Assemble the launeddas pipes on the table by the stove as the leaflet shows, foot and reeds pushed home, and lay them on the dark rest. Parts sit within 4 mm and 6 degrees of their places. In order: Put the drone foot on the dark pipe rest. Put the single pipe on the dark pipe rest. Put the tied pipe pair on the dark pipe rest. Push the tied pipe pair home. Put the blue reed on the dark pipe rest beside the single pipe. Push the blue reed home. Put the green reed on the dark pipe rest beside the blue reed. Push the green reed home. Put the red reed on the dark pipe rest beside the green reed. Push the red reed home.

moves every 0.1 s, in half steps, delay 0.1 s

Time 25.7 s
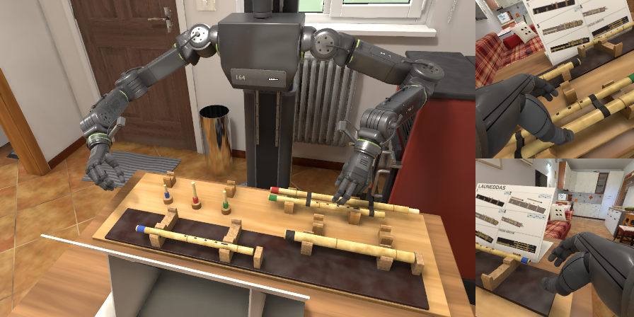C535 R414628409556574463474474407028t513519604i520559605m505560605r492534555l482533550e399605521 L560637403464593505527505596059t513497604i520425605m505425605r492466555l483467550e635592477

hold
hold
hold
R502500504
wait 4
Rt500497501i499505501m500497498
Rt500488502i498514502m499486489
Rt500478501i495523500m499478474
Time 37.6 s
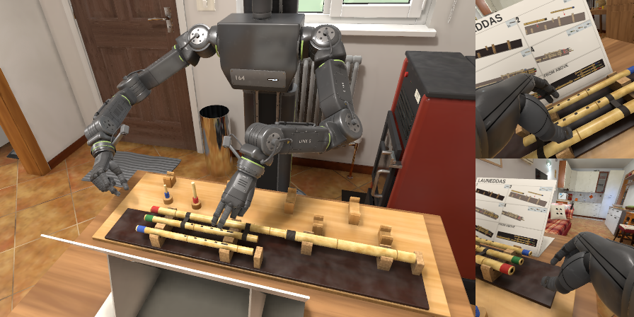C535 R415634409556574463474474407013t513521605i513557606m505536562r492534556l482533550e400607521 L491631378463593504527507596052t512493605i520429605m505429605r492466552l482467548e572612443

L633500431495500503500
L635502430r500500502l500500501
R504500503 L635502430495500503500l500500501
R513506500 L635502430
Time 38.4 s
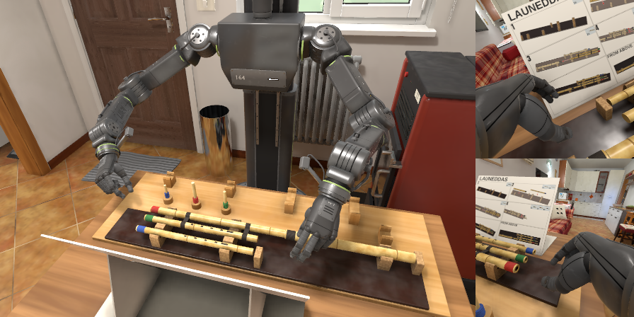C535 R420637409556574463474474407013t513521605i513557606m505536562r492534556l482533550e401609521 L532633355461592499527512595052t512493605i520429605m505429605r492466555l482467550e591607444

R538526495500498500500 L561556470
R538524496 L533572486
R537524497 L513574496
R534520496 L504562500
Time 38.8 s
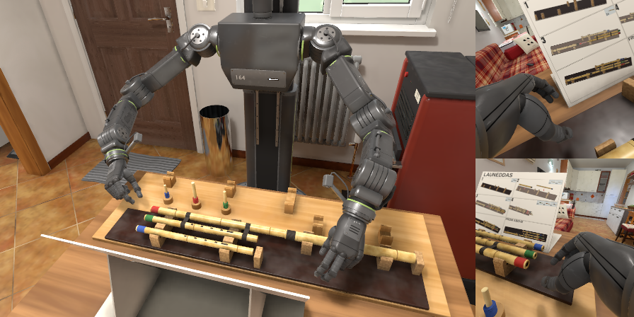C535 R426642407557574464474474407013t513521605i513557606m505536562r492534556l482533550e403611520 L540644351461592498527513595052t512493605i520429605m505429605r492466555l482467550e590608444

R531516496 L501548502
R531512496 L502534504
R530510494 L501524502
R529508495 L502522504
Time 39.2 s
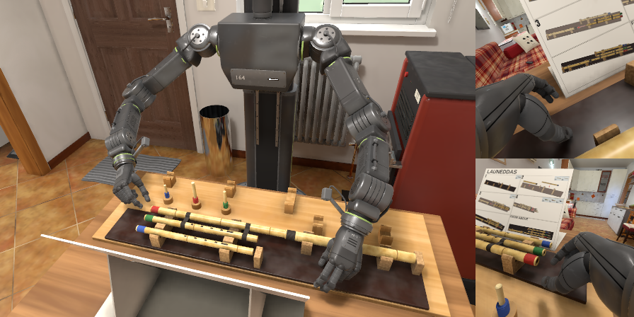C535 R431644406557574464475474407013t513521605i513557606m505536562r492534556l482533550e404613518 L540649351461592498527514595052t513493605i520429605m505429605r492466555l482467550e588610445

R527506496 L501520502
R521506496 L499520503
hold
hold
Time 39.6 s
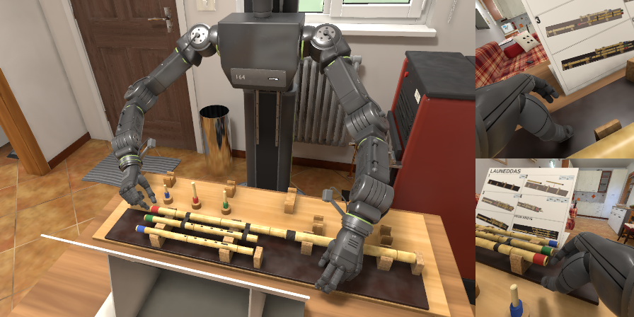C535 R434645406557574464475474407013t513521605i513557606m505536562r492534556l482533550e406615517 L540650351461592498527513595051t515492604i520429605m505429605r492466555l482467550e587610444

Lt497501500
Lt496501500
hold
Lt495501500
hold
R498500496 Lt494502501
hold
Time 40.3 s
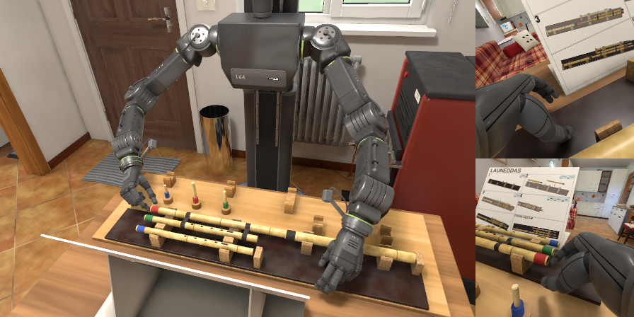C535 R434645406557574464475474407013t513521605i513557606m505536562r492534556l482533550e406615517 L540650351461592499527513595051t514493604i520429605m505429605r492466555l482467550e587610444

hold
Lt494502500
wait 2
R510500497 Lt494502499
R516500496 Lt493502499
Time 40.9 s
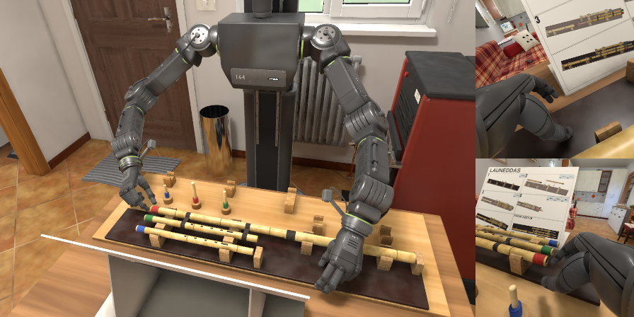C535 R434645405557574464474474407013t513521605i513557606m505536562r492534556l482533550e406615517 L540650351461592499527513595051t514493605i520429605m505429605r492466555l482467550e587610444

R521502496
R521500496
R520500495
R520500495
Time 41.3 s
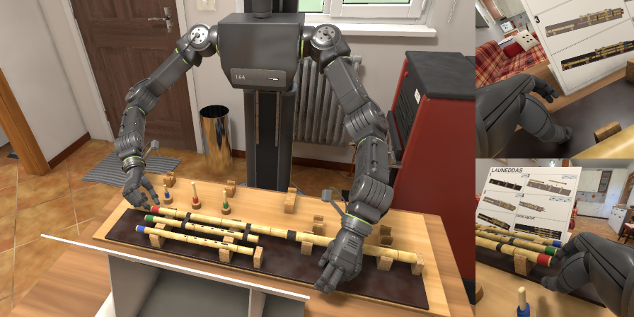C535 R436645405557574463474474407013t513521605i513557606m505536562r492534556l482533550e407616516 L540650351461592499527513595052t513493604i520429605m505429605r492466555l482467550e587610444

R521500494 Lt493502500
R523502493
R523502493 L501520502
hold
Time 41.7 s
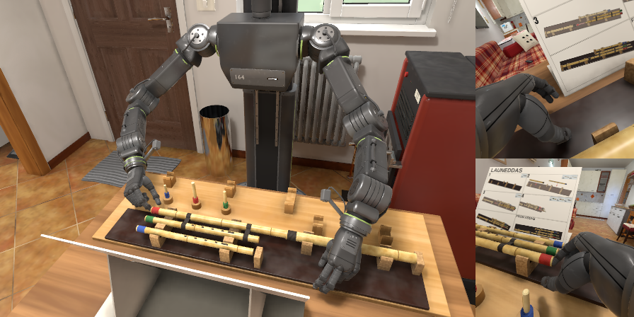C535 R437645405556574463473474407013t513521605i512557605m505536562r492534556l482533550e407616516 L539649351461592499527513595052t511493604i520429605m505429605r492466555l482467550e587610444

Ri501501500 Lt496502500
Lt497502501
hold
hold
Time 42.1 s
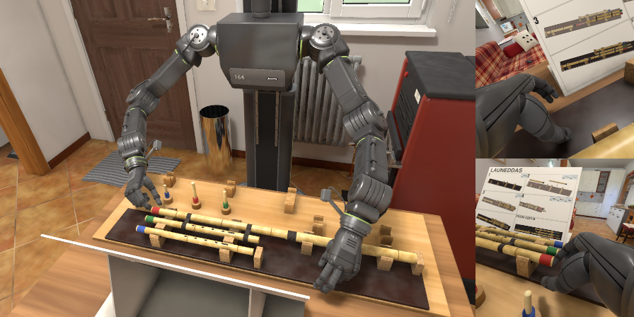C535 R437645405556574463473473407013t513521605i512557605m505536562r492534556l482533550e408617516 L540649351461592499527513595051t511493605i520429605m505429605r492466555l482467550e587610444

R500502500t500505499i501498500r500500499 Lt497502500
R482498504t500510498i501494499m501500498r500500498l500500499e484482504
R474478506t501513497i502490498m501500497r500500497l500500498e477472507 Lt497502499
R470454508501498502500t501510497i502491498
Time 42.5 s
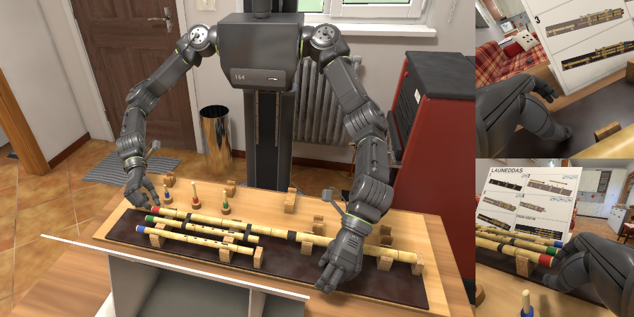C535 R436645405557574464474474407002t513529603i513552604m505536560r492534554l482533549e406615516 L541650351461592499527513596051t515493605i520429605m505429605r492466555l482467550e587610444

R482434509502496513500t499493501i499504501m500500502r500500501l500500501
R501430511502492526500t499490502m500500502 Lt492502499
R517440512503490537500
R526454512502488544500m500500501r500500501 Lt493502500
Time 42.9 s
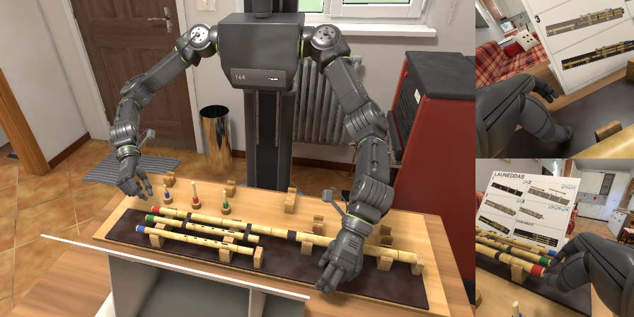C535 R435634407547581466482472406010t513524604i513555605m506536561r492534555l482533550e402609517 L540650351461592499527513595052t514493604i520429605m505429605r492466555l482467550e587610444

R529464513504488547500 Lt493502500
R530468512503488550500 Lt492502500
R531470513503486550500
R533470513503486550500
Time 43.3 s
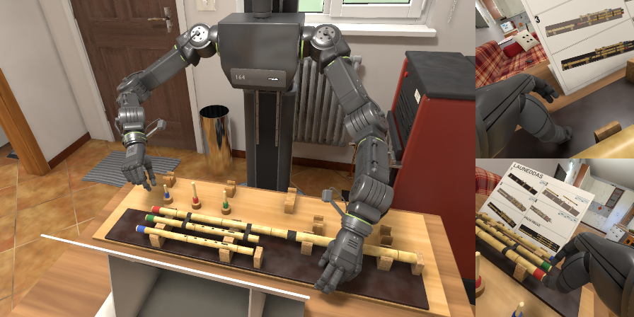C535 R438630409529591469494470405011t513523604i513556605m506536562r492533555l482533550e401607514 L540650351461592499527513595052t513493604i520429605m505429605r492466555l482467550e587610444

R533470513503486550500 Lt492502500
R533474513503486550500
R530480514503486550500
R528488515504488549500 Lt492502500
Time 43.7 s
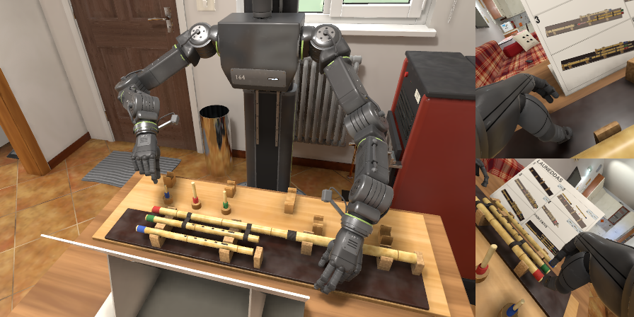C535 R442625412501596472512472405011t513523604i513556605m506536562r492533555l482533550e402604510 L540650351461592499527513595052t513493604i520429605m505429605r492466555l482467550e587610444

R524498517504488549500
R521508521504488549500
R520514521503486550500
R518520522503486550500
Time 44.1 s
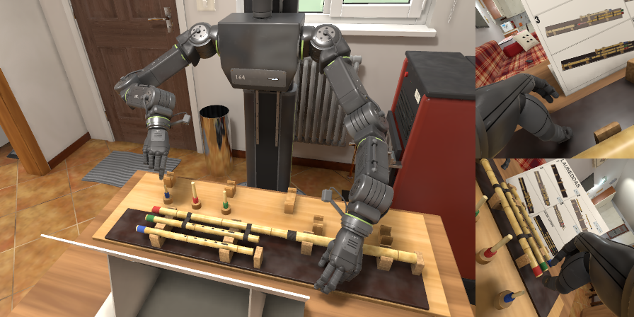C535 R444626415480594473523478405011t513523604i513556605m506536562r492533555l482533550e403604507 L540650351461592499527513595052t513493605i520429605m505429605r492466555l482467550e587610444

R518522522503486550500
R518528522504486549500
R515538521502484544500
R513550521502482539500 Lt491502500
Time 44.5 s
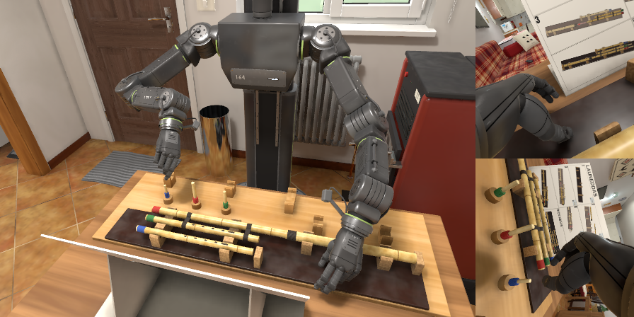C535 R446631419456585471537488408011t513523604i513556605m506536562r492533555l482533550e404605505 L540650351461592499527513596052t513493605i520429605m505429605r492466555l482467550e587610444

R506558513501484533500e504512504
R501558506503488528500
R493556499502494526500
R488554495503498523500 Lt491503499
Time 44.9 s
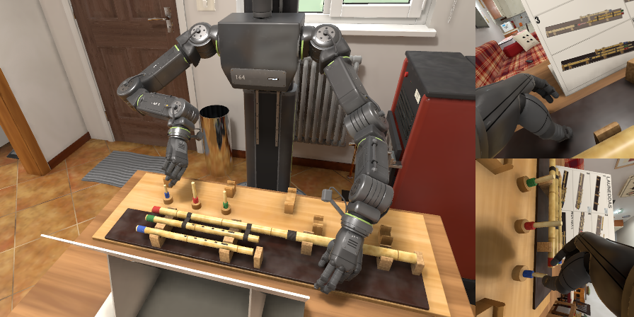C535 R446638420446578468544494410011t513523604i513556605m506536562r492533555l482533550e405607506 L540649351461592499527513596051t513493605i520429605m505429605r492466555l482467550e587610444

R487550493502500521500
R489542492501502520500
R493528495 Lt491502498
hold
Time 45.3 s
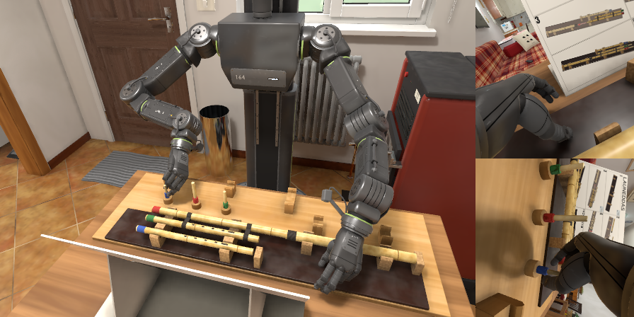C535 R443646419437571469544500410011t513523604i513556605m506536562r492533555l482533550e407610505 L540650351461592499527512596052t513493605i520429605m505429605r492466555l482467550e587610444

R499506498
L499520503496500502500
hold
hold
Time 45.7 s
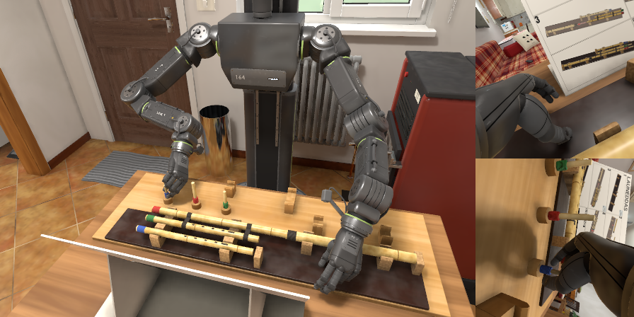C535 R443646419437571469544500410011t513523604i513556605m506536562r492533555l482533550e407610505 L540650351461592499527513596052t513493604i520429605m505429605r492466555l482467550e587610444

hold
R501506497500498500500t500505500i500496500
R499510498
Lt491501500
Rt500504500i500496500
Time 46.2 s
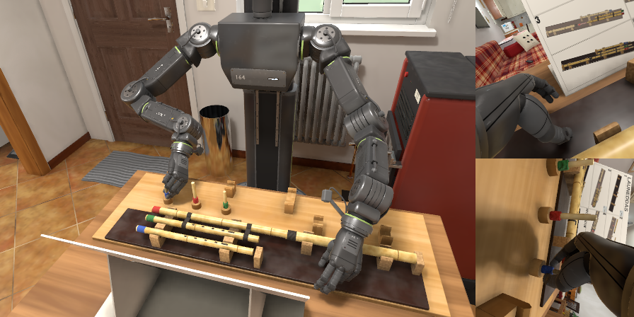C535 R443647419437571469545500410005t513527604i513552605m506536562r492533555l482533550e407610505 L540650351460592499527513596052t513493604i520429605m505429605r492466555l482467550e587610444

Rt500504500i500496500
Rt500504500i501496500
Rt500502499i500497499
Rt501506498i501494498m500500498r500500498l500500499
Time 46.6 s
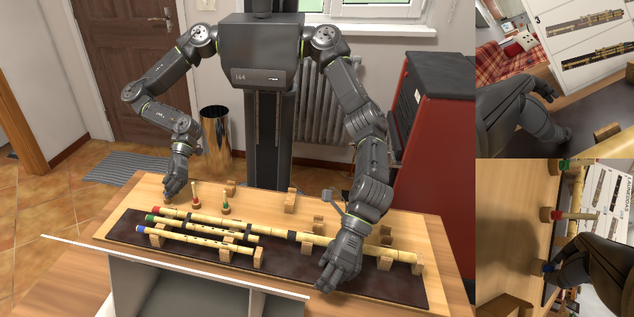C535 R443647419437571468545500411002t512528605i513550605m506536562r492533555l482533550e407610506 L540650351460592499527513596052t513493604i520429605m505429605r492466555l482467550e587610444

Rm500500497l500500498
Rt501508498i501493498r500500497 Lt491501500
Rm500500497l501500498
Rm500500497r500500498l501501498
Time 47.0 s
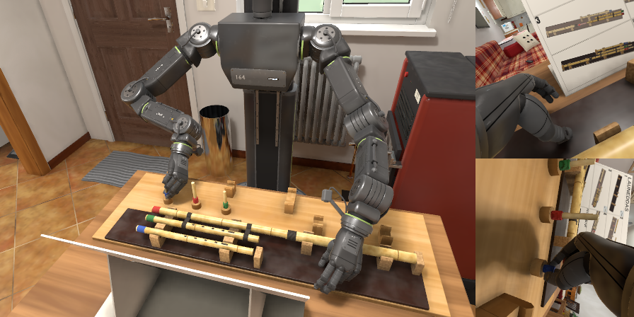C535 R443647419437571468545500411001t513529604i513550605m506536558r492533552l482533547e407610506 L540649351460592499527513596052t512493605i520429605m505429605r492466555l482467550e587610444

Rr500500498 Lt492500500
hold
Rm500501498r500501498l500500498
hold
Lt492501499
R503502496
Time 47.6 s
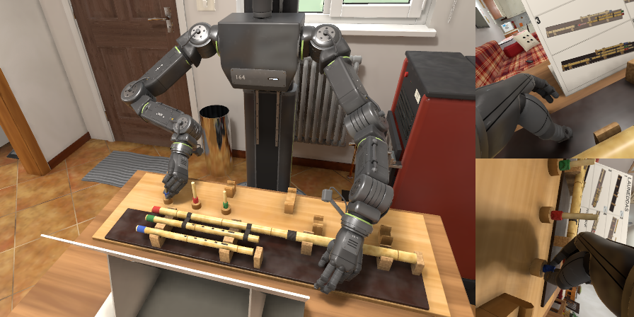C535 R443647419437571468545500411002t513529604i513550605m506537555r492534550l482534545e407610506 L540649351460592499527513596051t513493605i520429605m505429605r492466555l482467550e587610444

Rr499501499
hold
hold
R502488499
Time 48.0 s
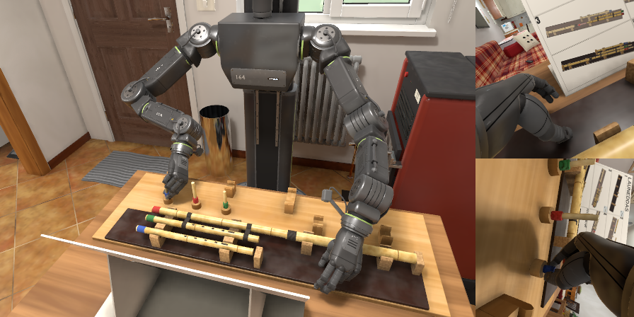C535 R443647419437571469545500411002t512529604i513549605m506537555r491535549l482534544e407610505 L540650351460592499527513596052t513493605i520429605m505429605r492466555l482467550e587610444

R502474499
R501460497499500498500
R499454498500500496500 Lt492500499
R498450496498502487500
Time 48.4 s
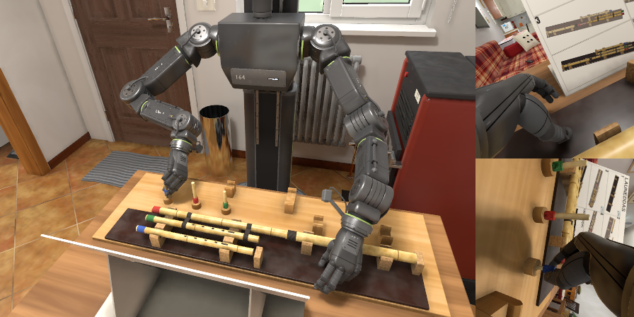C535 R443641419438572468545499411002t513529604i513550605m506537555r491535549l482534544e406609505 L540650351460592499527513596052t513493604i520429605m505429605r492466555l482467550e587610444

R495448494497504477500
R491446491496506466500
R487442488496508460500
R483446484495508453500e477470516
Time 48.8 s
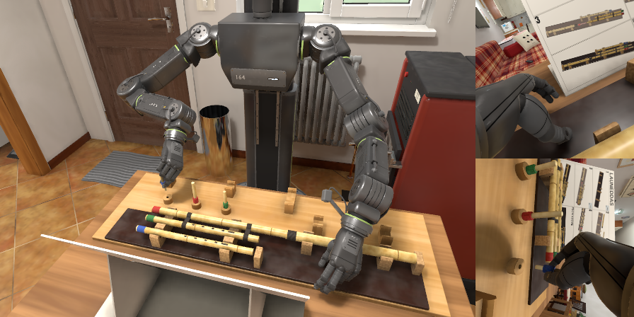C535 R442634418449580469542491410002t513529604i513550605m506537555r491535549l482534544e404605506 L540650351460592499527513596052t512493604i520429605m505429605r492466555l482467550e587610444

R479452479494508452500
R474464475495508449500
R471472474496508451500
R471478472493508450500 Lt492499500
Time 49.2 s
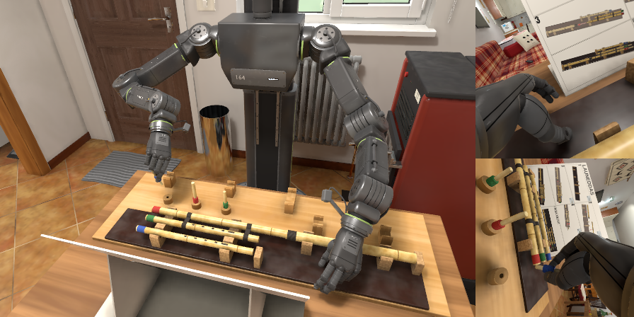C535 R439628414471590468533478408000t513531604i514547605m506537555r491535549l482534544e400601509 L540650351460592499527513596052t513493604i520429605m505429605r492466555l482467550e587610444

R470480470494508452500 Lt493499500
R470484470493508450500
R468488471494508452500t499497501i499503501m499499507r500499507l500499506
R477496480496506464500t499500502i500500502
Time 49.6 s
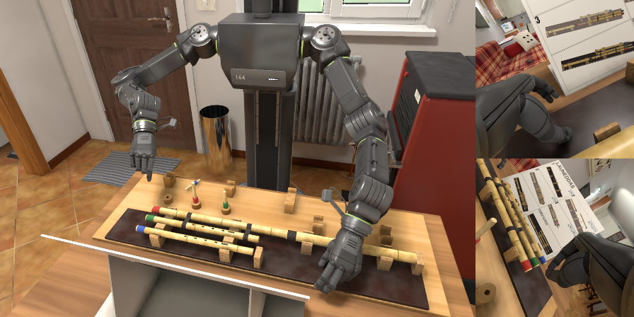C535 R435625410495594466522468408000t513534603i514545604m506537556r491535550l482534545e399600512 L540650351461592499527513596052t513493604i520429605m505429605r492466555l482467550e587610444

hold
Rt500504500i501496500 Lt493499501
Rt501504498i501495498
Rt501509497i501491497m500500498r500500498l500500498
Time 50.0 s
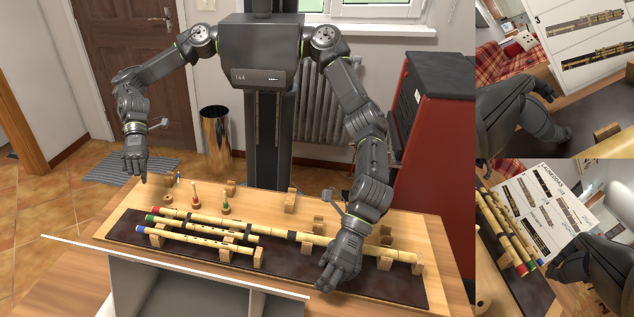C535 R433625409502594465517465408000t513535605i514544606m505536562r491534556l482533550e399601513 L540649351461592499527513596051t513493605i520429605m505429605r492466555l482467550e587610444

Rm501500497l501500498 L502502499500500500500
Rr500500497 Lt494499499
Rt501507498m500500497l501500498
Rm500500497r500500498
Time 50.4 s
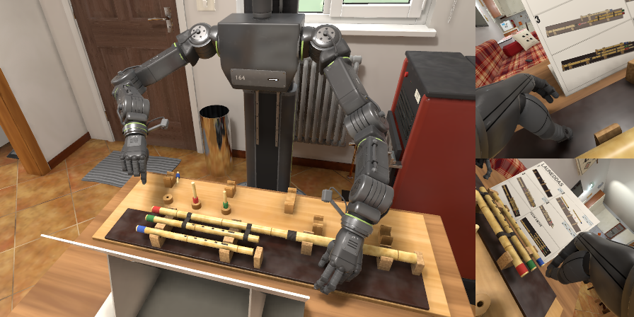C535 R433626408502594465517465408000t512536604i514544606m506536559r491534553l482533548e399601513 L540650351461592500527512596053t512494605i520429605m505429605r492466555l482467550e587610444

Rt501506497r500500498l500500498
R504498507502502499500i501494498
R504498521504504496500t500499499i500501500m500500501r501500500l501500500
R504496540508510489500t500489500i499511500m500500504r500500502l500500502 Lt496498500
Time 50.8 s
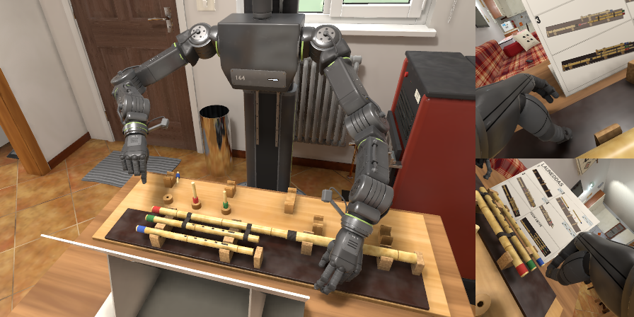C535 R433625410503594466516466407000t512534604i514545606m505536557r492534552l483533546e398600514 L540649351461592499526512596052t512494605i520429605m505429605r492466555l482467550e587610444

R504494565512516483500t500484500i499516500m500500505r500500503l500500503
R506494584516520479500m500500504l500500503
R505492600521524474500r500500502 Lt496497499
R507492608521526471500t500497500
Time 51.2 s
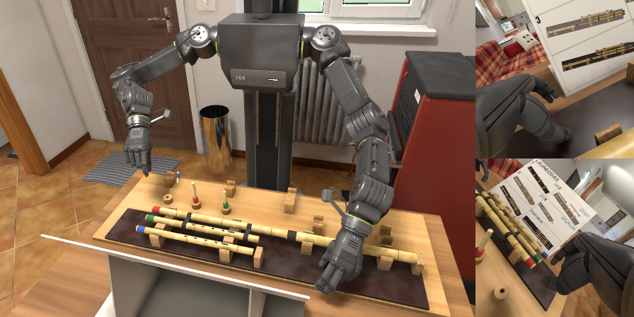C535 R434624423511596473501473404016t512520604i513559606m506536562r492534555l482533550e395598522 L540649351461592499526513596052t512493605i520429605m505429605r492466555l482467550e587610444

R507492604521526471500r500500501 Lt497497499
R508494592519522475500
R506496575517518480500i500499500
R505496555513512485500t501501501
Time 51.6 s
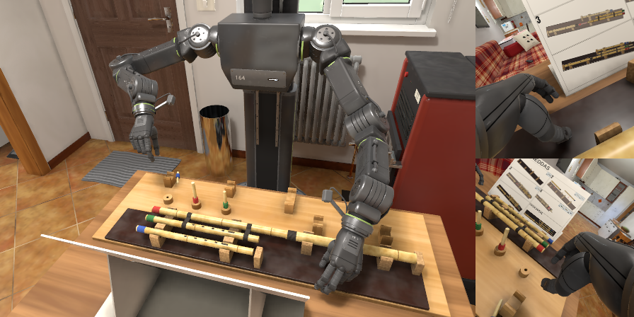C535 R435623438521596480486483402017t512519604i513559606m506536562r492534555l482533550e392591534 L540650351461592499527513596051t512492604i520429605m505429605r492466555l482467550e587610444

R504498534 Lt498499500
R502498517504504496500t500501500
hold
hold
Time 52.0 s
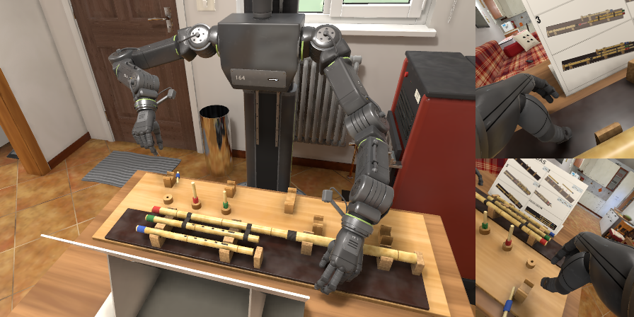C535 R436623441523596482483486402015t513520604i513559606m506536562r492534555l482533550e391589537 L540650351461592499527513596051t512493604i520429605m505429605r492466555l482467550e587610444

hold
Lt498499501
hold
hold
R502498504 Lt499499500
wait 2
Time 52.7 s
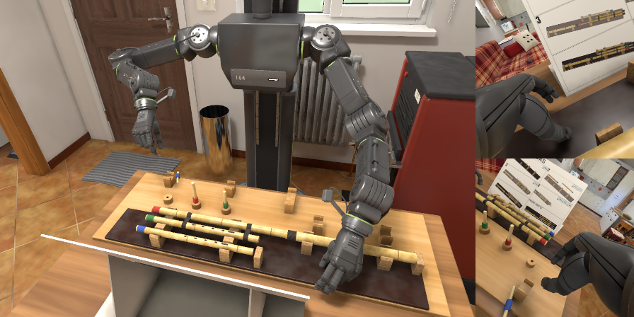C535 R436623441523596483483486402015t512520604i513559606m506536562r492534555l482533550e391588537 L540649351461592499527513596051t512493605i520429605m505429605r492466555l482467550e587610444

R501500502
hold
Lt499500500
hold
Rt500498500i499502500
Rt500491501i499511501 Lt499500499
Rt500480501i499521500
Rt500474499i500525498
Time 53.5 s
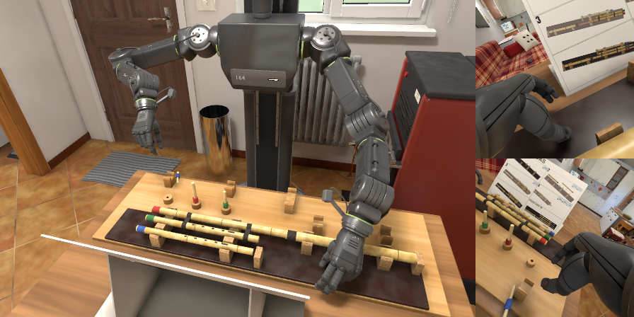C535 R436623441523596483483486402024t512515605i512566606m506536562r492534555l482533550e391588537 L540650351461592499527513596051t512493604i520429605m505429605r492466555l482467550e587610444

Rt500478498i501519497
hold
hold
Lt500500501
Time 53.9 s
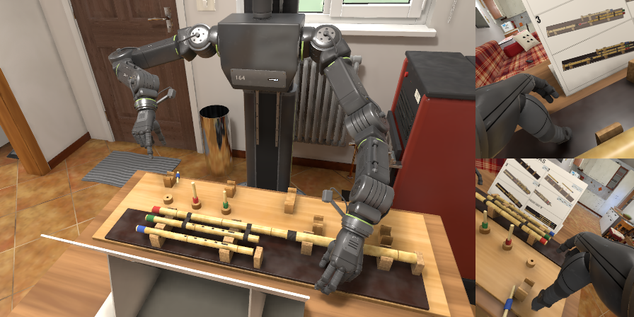C535 R436623441523596483483486402060t512490603i513589604m506536562r492534555l482533550e391588537 L540650351461592499527513596051t512493604i520429605m505429605r492466555l482467550e587610444

hold
R501498502500498500500t501502501i500494501
R503500501498494501500t500508501i500487495
R504502503497486504500t500510498i500483489
R506506504496478506500t500511493i500487487
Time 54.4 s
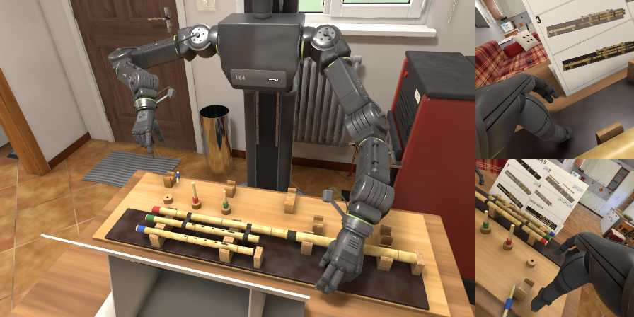C535 R436623441523596483488485402045t512497603i513572597m506536562r492534555l482533550e391588537 L540649351461592499527513596051t513493605i520429605m505429605r492466555l482467550e587610444

R507506505496470509500t500508494i500490492
R510508506494464510500i501490497
R512508505493458513500t500499492i501490500
R512510505493456513500t500502488i501495500
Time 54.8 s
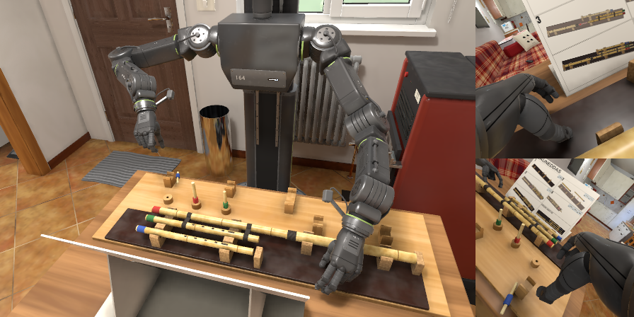C535 R437624442521596484505483402031t513505600i514561592m506536562r492534555l482533550e391587538 L540649351461592499527513596051t513493605i520429605m505429605r492466555l482467550e587610444

R512510505494454514500t501509491i501496500
R510512506494452514500t501510494i500498500
R513512507493452513500t501509497 Lt499501499
R513512507493452513500t500505499
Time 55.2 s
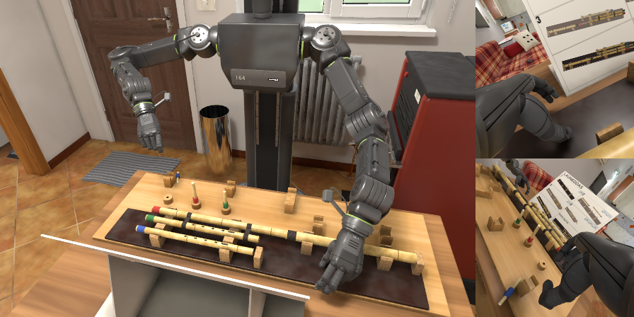C535 R439627443517597486532481407020t514515591i514557592m506536562r492534555l482533550e391587538 L540650351461592499527513596051t513493605i520429605m505429605r492466555l482467550e587610444

R513510507493452513500
R513510507493452513500t500502500
R513510507494452514500t501504500
R513510507494452514500t500501499i500498499
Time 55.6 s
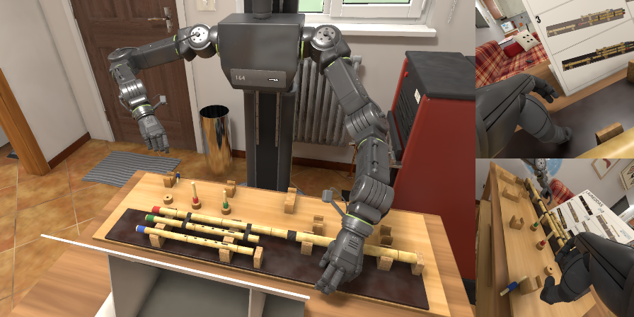C535 R440629444514598486559481422015t514520591i514557592m506536562r492534555l482533550e391589536 L540650351461592499527513596052t512493604i520429605m505429605r492466555l482467550e587610444

R513510507494454514500t500503499i501496499m500500498r500500498l500500498 Lt500500501
R513510507493452513500t500500499i500499500m500500501r500500501l500500501
R511512508493452513500t501502500i500502500m500500501r500500501l500500501
R513512507493452513500t500501501r500500501l500500501e505516475
